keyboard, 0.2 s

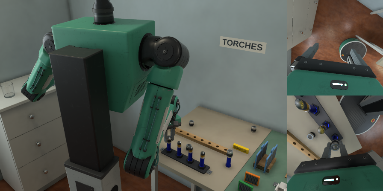R 98 792 1115, 0 100 1, -91 1 -41, 27. L -392 669 1565, 0 100 0, 89 0 -45, 110. Base. Camera 1661, -2 44 90, 100 4 0

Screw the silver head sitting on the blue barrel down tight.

R> a1 f1 w2 q25 z15
